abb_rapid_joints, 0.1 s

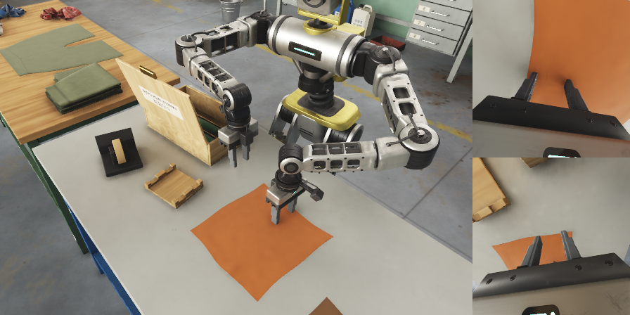R joints 90 13 -93 89 90 -84 -7, 431 18 107, 0 5 -100, -99 11 0, 38. L joints 74 45 -90 99 -103 81 -42, 445 197 14, 0 0 -100, 99 -12 0, 54. Torso joints 379. Base. Camera 1009 524 780, -56 -51 -66, -67 74 0
T_ROB_R: MoveAbsJ [89.6,12.8,-92.7,89.3,90.3,-84.1,-7.2], vmax, fine, tool0;
T_ROB_R: g_MoveTo 38.4;
T_ROB_L: MoveAbsJ [74.4,45.1,-90.0,99.0,-102.7,80.6,-41.8], vmax, fine, tool0;
T_ROB_L: g_MoveTo 54.4;
Set_torso [378.8];
Set_base [0.0,0.0,0.0];

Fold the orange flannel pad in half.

T_ROB_R: MoveAbsJ [89.2,11.3,-92.8,86.9,90.1,-84.0,-7.9], vmax, fine, tool0;
T_ROB_L: MoveAbsJ [74.6,45.3,-89.9,99.3,-102.5,80.9,-41.7], vmax, fine, tool0;
T_ROB_L: g_MoveTo 54.5;
Set_base [0.0,-0.1,0.0];
